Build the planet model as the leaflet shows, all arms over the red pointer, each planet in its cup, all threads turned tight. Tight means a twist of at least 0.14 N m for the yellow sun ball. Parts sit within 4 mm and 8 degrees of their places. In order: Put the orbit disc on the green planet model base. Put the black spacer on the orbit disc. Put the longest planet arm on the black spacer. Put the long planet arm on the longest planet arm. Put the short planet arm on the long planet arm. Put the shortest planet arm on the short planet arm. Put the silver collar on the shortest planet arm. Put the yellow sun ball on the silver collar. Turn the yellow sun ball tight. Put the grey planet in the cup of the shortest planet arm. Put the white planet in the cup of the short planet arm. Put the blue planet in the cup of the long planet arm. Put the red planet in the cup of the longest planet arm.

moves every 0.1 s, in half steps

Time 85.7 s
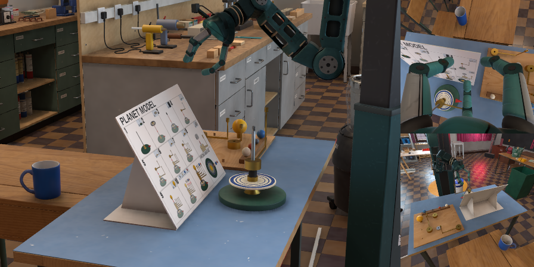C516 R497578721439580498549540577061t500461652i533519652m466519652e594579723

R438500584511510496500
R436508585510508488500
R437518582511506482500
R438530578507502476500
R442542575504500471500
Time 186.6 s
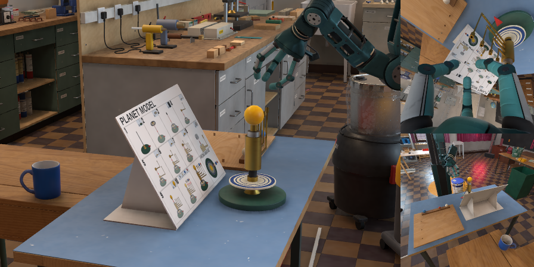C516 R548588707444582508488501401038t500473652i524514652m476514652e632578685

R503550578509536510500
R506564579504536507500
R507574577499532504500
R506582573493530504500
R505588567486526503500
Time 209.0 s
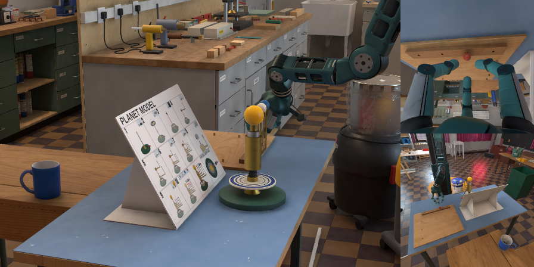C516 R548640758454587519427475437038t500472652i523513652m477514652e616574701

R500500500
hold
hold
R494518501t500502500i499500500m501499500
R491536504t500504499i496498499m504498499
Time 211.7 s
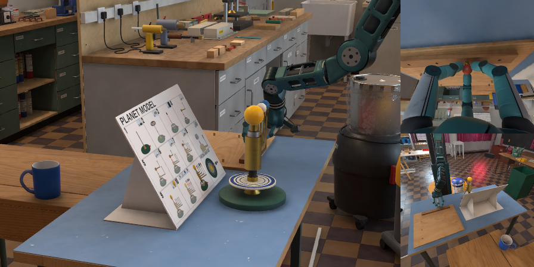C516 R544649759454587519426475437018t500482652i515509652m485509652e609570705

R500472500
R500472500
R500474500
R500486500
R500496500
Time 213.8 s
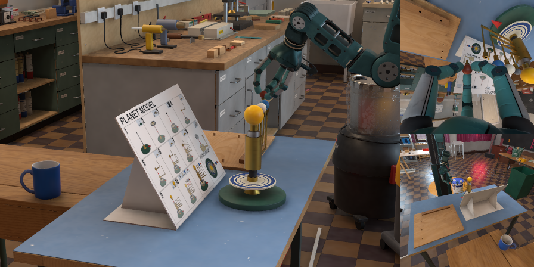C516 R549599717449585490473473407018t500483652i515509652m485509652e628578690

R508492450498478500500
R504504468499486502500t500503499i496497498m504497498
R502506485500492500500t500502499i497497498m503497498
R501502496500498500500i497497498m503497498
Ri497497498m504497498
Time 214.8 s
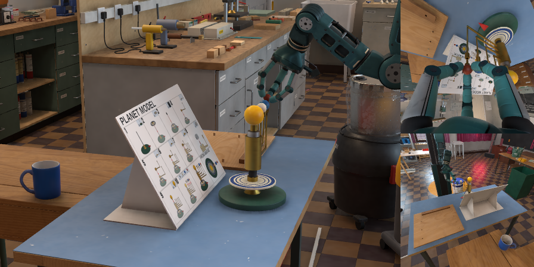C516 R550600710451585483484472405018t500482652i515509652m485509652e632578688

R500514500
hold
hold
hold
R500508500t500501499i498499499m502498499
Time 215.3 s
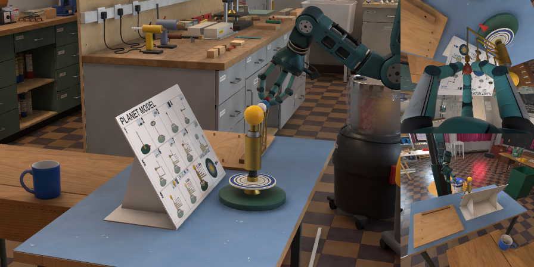C516 R550602709451585483484472405018t500482652i515509652m485509652e632578688

R500516500t500501500i499500500m501500500
R500512500t500499500i501500500m499501500
Rt500498500i502501500m498501500
Rt500497500i502501500m498501500
R500500500t500497500i503502500m498501500
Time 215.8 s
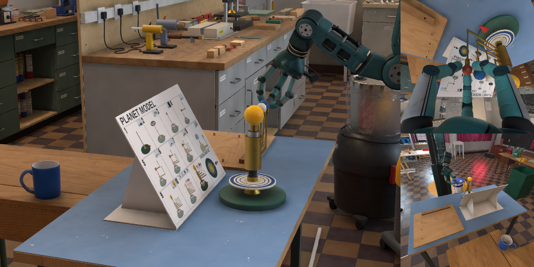C516 R551604710451585483484472405023t500480652i517510652m483510652e634578687

Rt500497500i504502500m496502500
Rt500497500
R502498500
R509484502t500493501i506504500m493504500
R517468508t500488501i511506500m489506500
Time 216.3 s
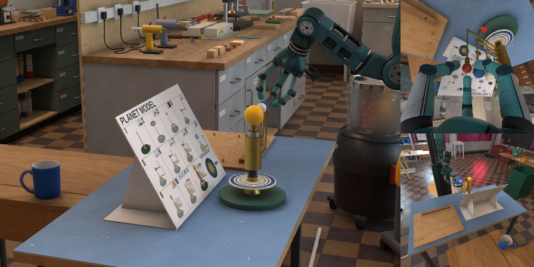C516 R552602710451585483484472405036t500473652i523513652m477513652e634578687

R529452517t500483500i514508500m486508500
R539444529t500482500i516509500m484509500
R544446544t500482500i516509500m484509500
R547454554t500482500i517510500m483510500
R543470555t500486500i514508500m486508500
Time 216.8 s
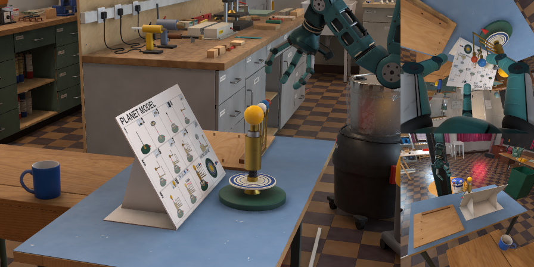C516 R562589719450585483484472405085t500448653i543525653m456525653e632578690

R537484548
R527498534
R518508520
R508508508
R503504503
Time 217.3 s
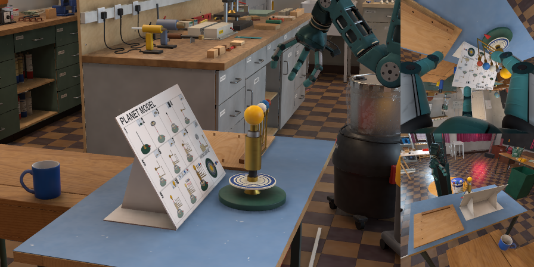C516 R568588727451585483485472405104t500440653i552530653m448530653e633578691

hold
R500500500
hold
hold
hold
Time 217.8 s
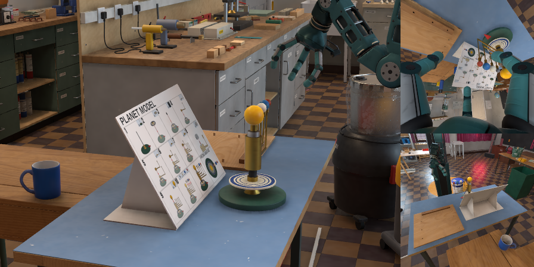C516 R568588728451585483484472405104t500440653i552530653m448530653e633578691

hold
hold
hold
hold
hold
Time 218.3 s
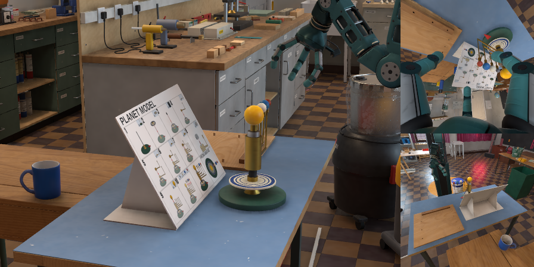C516 R568588727451585483484472405104t500440653i552530653m448530653e633578691

done
